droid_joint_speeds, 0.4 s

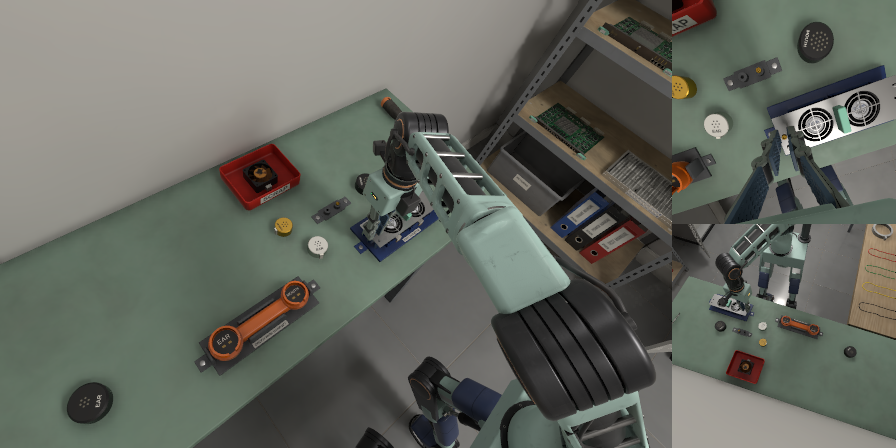R joints -35 40 -66 97 -141 -69 -29, 514 -91 56, 0 0 -100, -20 -98 0, 14. Torso joints 253. Base. Camera 366 335 722, 27 -47 -84, -71 -68 15

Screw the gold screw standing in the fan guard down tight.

[0.18, -0.25, 0.41, 0.02, -0.35, 0.17, -1.79, 1.00, 0.000, 0.000, 0.000, 0.000]
